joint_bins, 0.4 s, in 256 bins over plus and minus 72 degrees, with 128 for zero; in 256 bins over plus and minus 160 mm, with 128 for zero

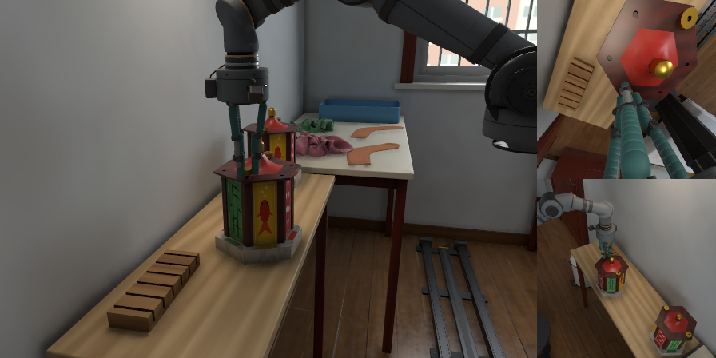R joints 15 2 50 59 -24 84 -27, 666 -181 969, 0 -1 -100, -24 -97 1, 23. Torso joints 774. Base. Camera 396 595 1214, 26 -91 -31, -96 -27 -1

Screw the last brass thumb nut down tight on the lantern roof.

118 141 129 125 127 130 204 34 128 128 128 128
